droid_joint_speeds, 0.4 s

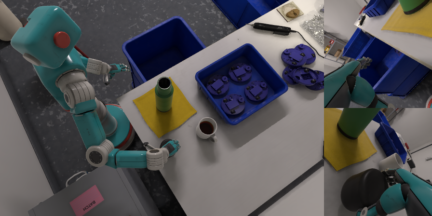R joints -25 52 54 86 82 -75 -44, 229 -446 85, 0 1 -100, 99 15 0, 63, tips 10 -8 80, 14 72 81, 3 70 81, -8 67 80, -18 66 69. L joints 9 9 -63 133 -24 -104 54, 216 -25 45, -2 -7 -100, -100 1 1, 63, tips 10 25 70, 14 -88 70, 3 -88 71, -8 -88 68, -21 -83 55. Torso joints 303. Camera 133 -542 1021, 17 26 -95, 84 -54 0

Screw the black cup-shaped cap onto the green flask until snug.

[0.07, 0.43, 0.21, 0.16, 0.41, -0.58, -0.04, 0.15, 0.000, 0.000, 0.000, 0.000, 0.000, 0.000, 0.000, 0.000, 0.000, 0.000, 0.000, 0.000, 0.000, 0.000, 0.000, 0.17, -0.10, 0.55, -0.01, 0.83, 0.33, -0.03, 0.00, 0.000, 0.000, 0.000, 0.000, 0.000, 0.000, 0.000, 0.000, 0.000, 0.000, 0.000, 0.000, 0.000, 0.000, 0.000, 0.002]
